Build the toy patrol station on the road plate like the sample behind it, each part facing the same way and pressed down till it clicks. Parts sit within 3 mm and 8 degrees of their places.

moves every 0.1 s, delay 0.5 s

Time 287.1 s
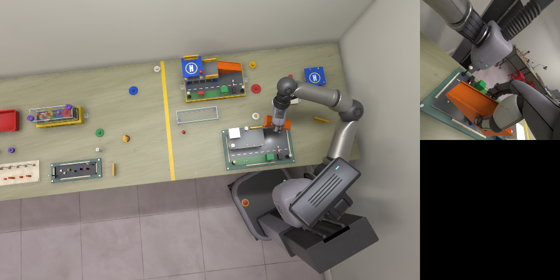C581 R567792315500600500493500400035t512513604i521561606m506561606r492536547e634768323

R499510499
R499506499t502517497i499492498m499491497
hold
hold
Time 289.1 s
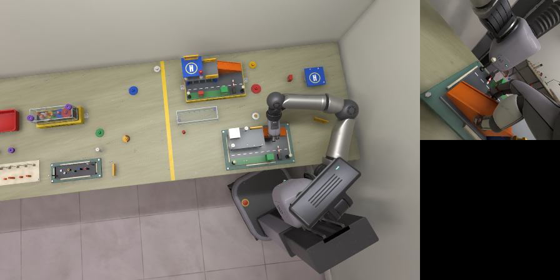C581 R568816311502600499509499400035t512513605i521561605m505561605r492536547e634777326

R499506500t504534489i498483495m499483494
R500507500t504535488i497482495m499482493
R500509501
R500511501
R499512501
R499512501
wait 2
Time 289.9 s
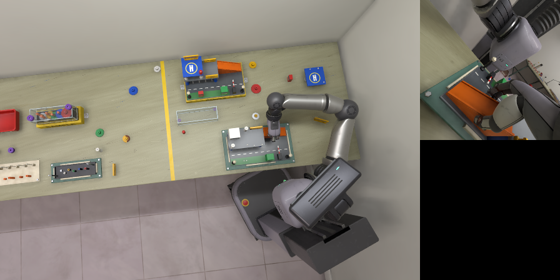C581 R568816311501600499509499400034t512514604i520560605m505561605r492536547e635777326

R499508501
R499504500
R499501500
R499500500t502527493i499487497m500487496
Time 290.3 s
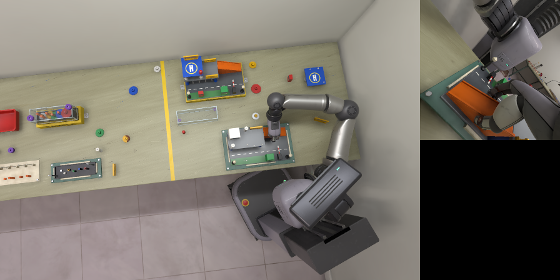C581 R568817311500600499509499400034t512514604i520560605m505560605r492536547e635777326

R499500499t501509499i500495499m500495499
Rt500499500i500501500m500501500
Rt500498500i500502500m500502500
Rt500497500i499503500m500503500
Rt500496500i500504500m500504500
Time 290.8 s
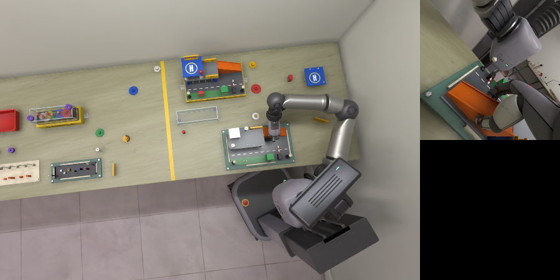C581 R568817311501600499509499400034t512514604i520560605m505561605r492536547e635777326

Rt500494500i500508500m500508500r500499502
Rt500497500m500506500r500498507
Ri500504500r500499506
R500500499r500499506
R500498499t501501500r500500505
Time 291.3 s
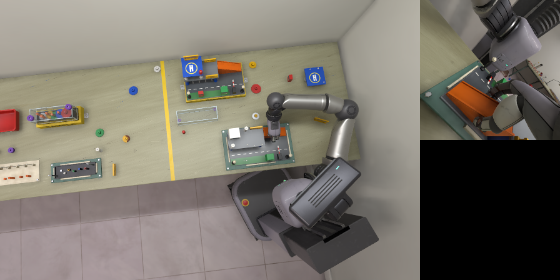C581 R568817311502600499509499400040t512511604i520563605m505564605r492536547e635777326

R500489501501501499500r500500506
R501478505501504499500r500501506
R506472519501513500500r500500501
R512473533500522500500r500500498
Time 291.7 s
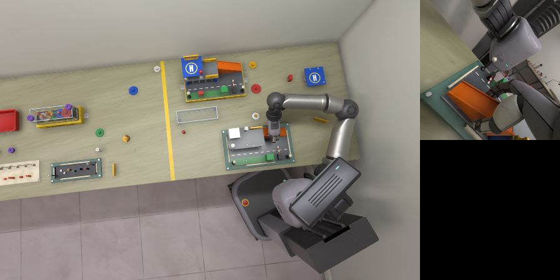C581 R568817311501600499509499400050t512507604i520570605m505570605r492534552e635777326

R517480544500529500500r500500497e525504494
R518489549500532500500t500504500i500496500m500496500r500500498e524506494
R518497550501533500500t500505500i500495500m500495500e523507494
R518500551501534500500t500505500m500495500
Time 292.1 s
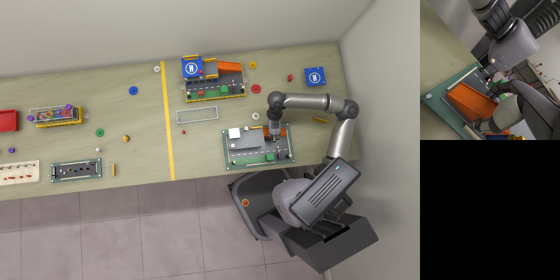C581 R569812312502600500506499400050t513508604i520570605m505570605r492534559e636774325

R518502550501534500500t500505500i500495500m500495500
R518502550501533500500t500504500i500495500m500495500
R518503550501533500500t500504500
R518502551501533500500
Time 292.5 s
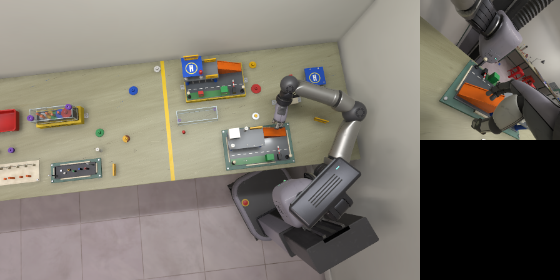C581 R575806328501600499471499404047t513509604i520568605m505569605r492534556e644776323

R518503551501534500500t501513498i500493499m500493498r500500498
R518503550501533500500t500504499i500497499m500498499r500500499
R518505549501533500500t499499500i500501500m500501500r499500500
R517507547501531500500t499495501r500500501
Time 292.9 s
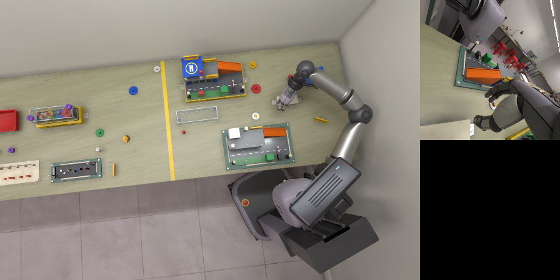C581 R581806347501600499434499424035t513515604i520562605m505562605r492534556e650777321

R514511539501526500500
R510514528501519500500
R505515515501511499500
R502512506
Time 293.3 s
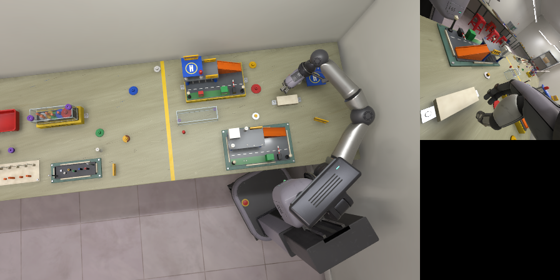C581 R588808365500600499409500458023t513522603i520557605m505558604r492534555e651778320

R500507500
hold
Re501506501
hold
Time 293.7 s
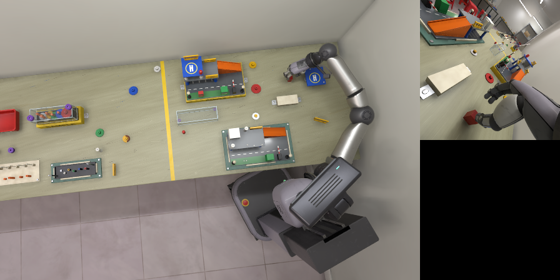C581 R593812378500600499401500487030t513518604i520561605m505561605r492534555e651779321

hold
hold
hold
R499507500
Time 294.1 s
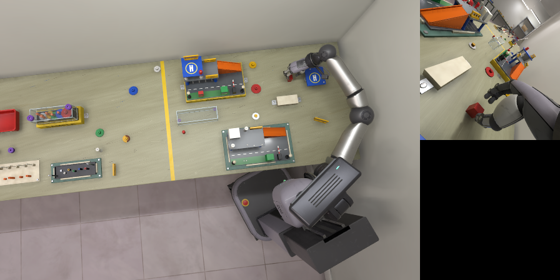C581 R594815379500600500401500489030t513518605i520561605m505561605r492534555e651780321

R498514500t500505500i500496500m500496500
R498519500500500501500t500506500i500495500m500495500
R499517499i500495500
R500511499t500505500i500495500m500495500
R500505499t500504500i500495500m500495500
